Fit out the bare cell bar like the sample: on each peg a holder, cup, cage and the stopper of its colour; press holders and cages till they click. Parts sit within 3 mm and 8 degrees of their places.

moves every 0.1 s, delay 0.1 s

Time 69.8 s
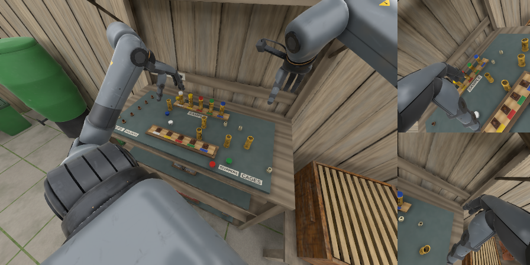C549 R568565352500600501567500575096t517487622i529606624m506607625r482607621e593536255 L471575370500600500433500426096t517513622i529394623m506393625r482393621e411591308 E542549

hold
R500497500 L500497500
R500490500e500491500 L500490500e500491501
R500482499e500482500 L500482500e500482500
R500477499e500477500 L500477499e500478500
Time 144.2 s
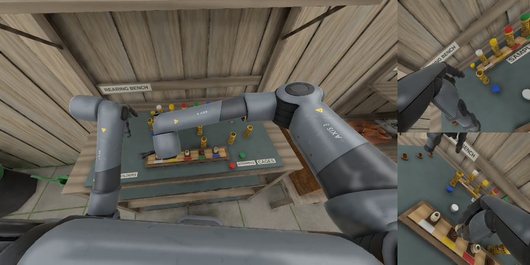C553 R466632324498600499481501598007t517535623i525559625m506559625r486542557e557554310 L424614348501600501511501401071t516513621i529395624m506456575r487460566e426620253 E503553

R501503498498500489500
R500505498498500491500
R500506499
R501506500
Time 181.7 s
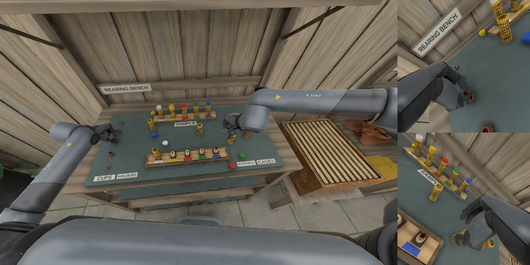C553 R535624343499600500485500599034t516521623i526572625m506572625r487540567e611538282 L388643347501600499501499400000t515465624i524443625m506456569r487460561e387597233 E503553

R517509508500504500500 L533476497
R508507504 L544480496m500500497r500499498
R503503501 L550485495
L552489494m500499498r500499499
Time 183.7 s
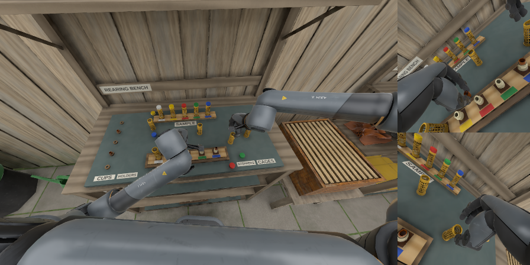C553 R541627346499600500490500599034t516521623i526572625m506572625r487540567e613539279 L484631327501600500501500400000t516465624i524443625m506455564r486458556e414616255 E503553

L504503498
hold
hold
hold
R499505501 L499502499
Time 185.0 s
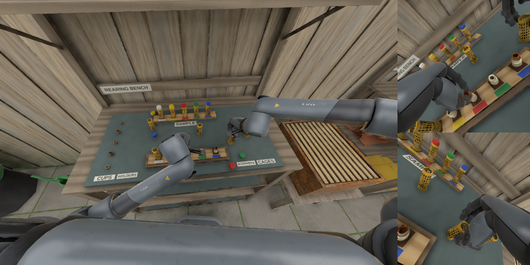C553 R541634346499600500490500599034t516521623i526572625m506572625r487540567e612543281 L485635326501600500501500400000t517465624i524443625m506455564r486458556e414617252 E503553

hold
hold
L500501500t502492498i499506498
Lt502493498i499505498
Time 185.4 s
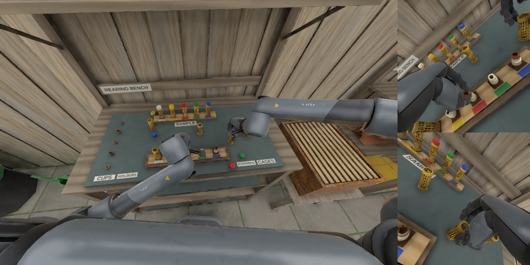C553 R541635346499600500490500599034t516521623i526572625m506572625r487540567e612544281 L485636326501600500500500400000t517465624i524443625m506455564r486458556e414616252 E503553

L500502500t502494498i499504498m500500501r500500501
Lt502495499m500500502
Li500504499r500501502
Lt502497499i500503499m500501503r500501502
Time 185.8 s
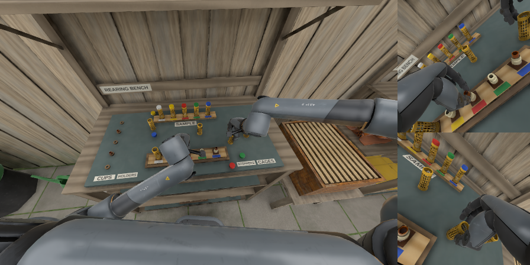C553 R541634346499600500490500599034t516521623i526572625m506572625r487540567e612544281 L485637326501600500500500400000t517465624i525442625m506455564r486458557e414616252 E503553

Lr500501503
Lt501496499m500500502
Rt500502500i500497500m500497500 Lt501497499m500500501r500500501
Rt500504500i500495500m500495500 L500500500500499500500t500499500i500501500m500500499r500500499
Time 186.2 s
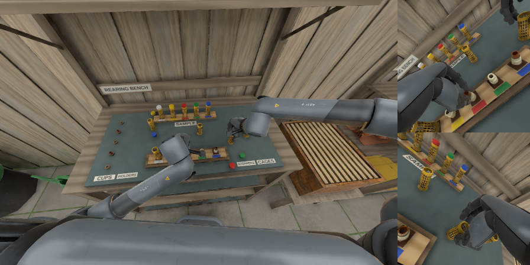C553 R541634346499600500490500599034t516521623i526572625m506572625r487540567e612544281 L485637326501600500500500400000t517465624i525441625m506456567r487459560e414616252 E503553

R500499499m500495500 Lt500501500i500499500
Rt500504501i500495500m500495500 L500500499500499500500t500501500i500498500
Ri500495500m500495500 L500498499t500502500i500498500
Rt500504500i500495500m500495500 L500489500t500503500i500497500
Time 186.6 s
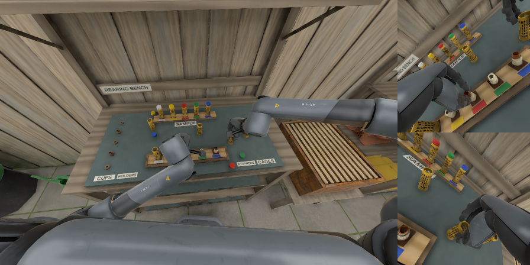C553 R541634346499600500490500599025t516525623i525567625m506567625r487540567e612543281 L485637326501600500501500400002t517467624i525440625m506456566r487459559e414617252 E503553

Rt500506500i500495500m500494500 L499479502t500506500i500495500m500500501r500500501
Rt500502500i500499500m500499500 L495473511t500510500i501491500m500500505r500501504
Rt501506498i500498499m500498498r500500499 L490473522t500508500m500500506r500501505
Rt501510497i500496498m500496497r500500497 L485480532500499500500m500500506r500501505
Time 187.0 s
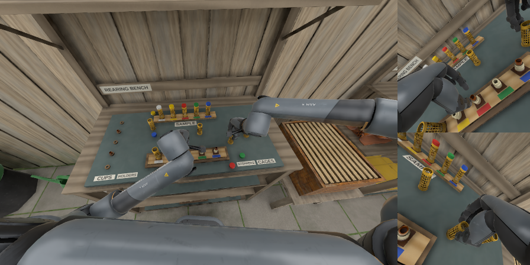C553 R541634346499600500490500599020t516526624i525563625m506563626r487540567e612543281 L484629328501600500502500400011t517473624i525434625m506456568r487459561e416617255 E503553

Rt501511497 L482489537i500499500e498492522
Ri500495499r500500497 L481493539500499500500m500500502r500500502
R500499500r500500497 L480493539m500500501
R500491500r500500497e499492500 L480494536m500500501r500500501
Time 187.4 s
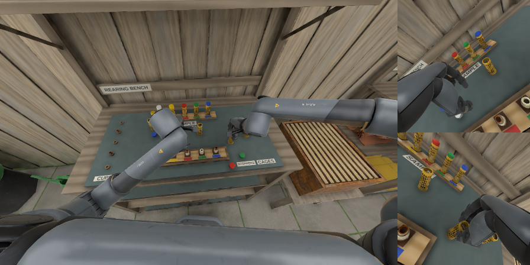C553 R541634346499600500490500599019t517528624i525563624m506563624r487541564e612543281 L477623343501600499503499400018t517477624i526430625m506456574r487460566e416614265 E503553

R498482498r500500497 L479496534
R491472493500499500500 L479496534
R483466487499498500500r500501497 L479496533501499500500
R474469481499497500500 L480497528
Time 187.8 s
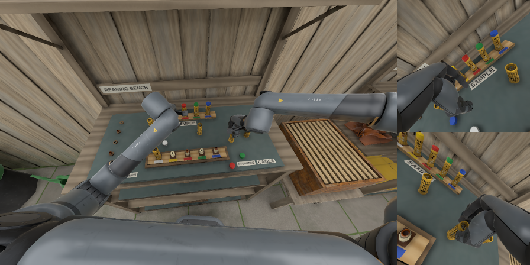C553 R539627345499600500489500599019t517528624i525563625m506563624r487541560e612539280 L469621358501600499503499400018t517477624i526430625m506456575r487460566e415610272 E503553

R466477475500496500500 L480498524
R465487474500496500500r500501498 L479498523
R469494477500497500500 L478498522500499500500
R476498482499497500500 L472499519
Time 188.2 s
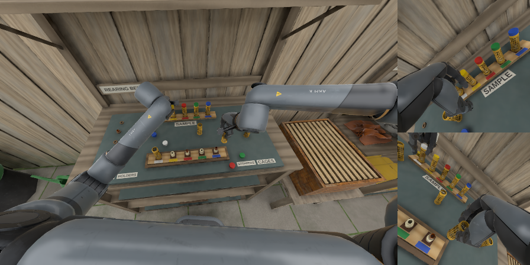C553 R527617335499600500485500599019t517528624i525563625m506563624r487542558e610535283 L460620370501600500504500400018t517477624i526430625m506456575r487460566e414607277 E503553

R484499488 L464498516
R491500493 L460499507501499500500e482493492
R497500497 L460500498
L460500489500499500500
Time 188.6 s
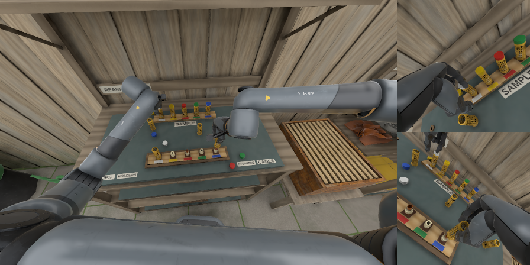C553 R519616329499600499482501598019t517528624i525563625m506563624r486542556e606536287 L446620377501600499505499400018t517477624i526430625m506456575r487460566e409604276 E503553

L460501483500499500500
L460503478
L460504473500499501500
L460505467
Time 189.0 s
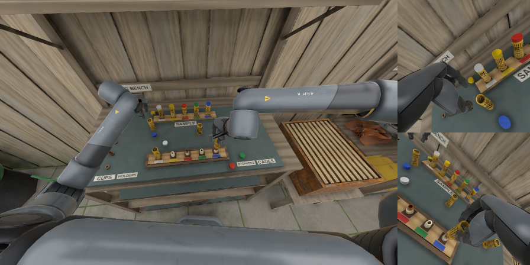C553 R519616329499600499482501598019t517528624i525563625m506563624r486542556e606536287 L428621370501600500506500400018t517477624i526430625m506456575r487460566e400603266 E503553

L462505465500499500500
L469505469
L477505475
L481505478
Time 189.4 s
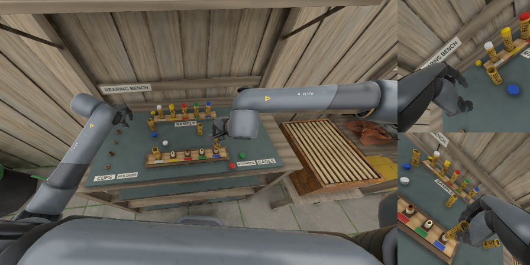C553 R519616330499600499482501598019t517528624i525563625m506563624r486542556e607536287 L412623357501600500507500400018t517477624i526430625m506456575r487460566e394603249 E503553

L481505478
L481506478499499500500
L481507477
L482507476
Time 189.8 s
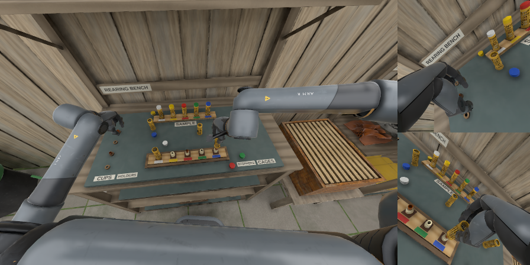C553 R519617329499600499482501598019t517528624i525563625m506563624r486542556e606536287 L404625347501600500508500400018t517477624i526430625m506456575r487460566e392603238 E503553

L481508476
L478514471
L475520468500499500500
L481521475
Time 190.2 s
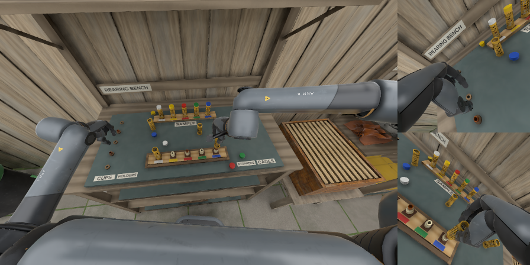C553 R519617329499600499482501598019t517528624i525563625m506563624r486542556e606536287 L395629336501600500508500400018t517477624i526430625m506456575r487460566e393602225 E503553

L490518487
L496511496
hold
hold
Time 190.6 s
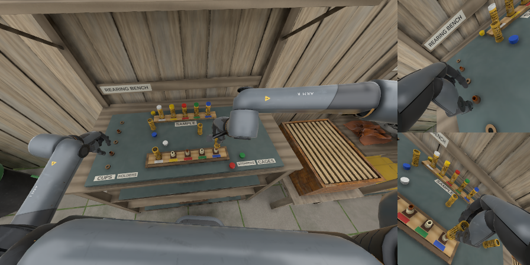C553 R519616330499600499482501598019t517528624i525563625m506563624r486542556e606536287 L389637329501600500509500400018t517477624i526430625m506456575r487460566e396602217 E503553

hold
hold
hold
R501507499501500502500 L500508500t500495500i499504500
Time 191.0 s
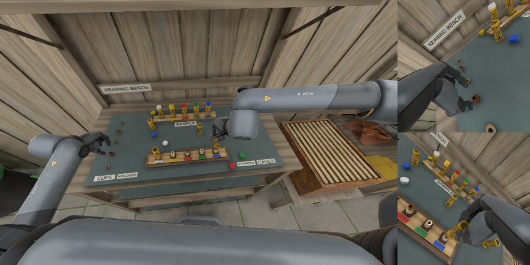C553 R519616330499600499482501598019t517528624i525563625m506563624r486542556e606536287 L389637329501600500509500400018t517477624i526430625m506456575r487460566e396602217 E503553

R502515498502500504500 L501517500500499501500
R502517498502500503500 L501520500t500499500i500501500
R501516499 L500517500t501495499i500504499m500500499r500500499
R500514500 L499513500t500499500i500502500m500499500r500499500
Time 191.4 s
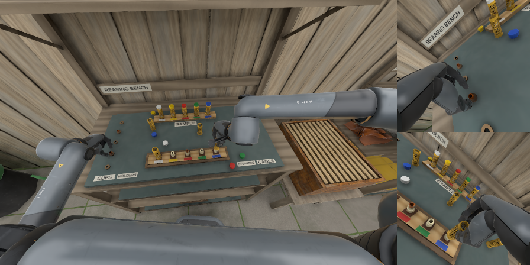C553 R520621329495600501482498598019t517528624i525563625m506563624r486542556e607539286 L389642329500600500510500401012t517474624i525433625m506456575r487460566e397603216 E503553

R500513500 L500510500t501497499i500503499m500500499
R500511500 L500505500t500494499i499505499m500500498r500500498
R500510500 Lt500501500i500499500m500500501r500500501
R500508500 L500499500i500498501
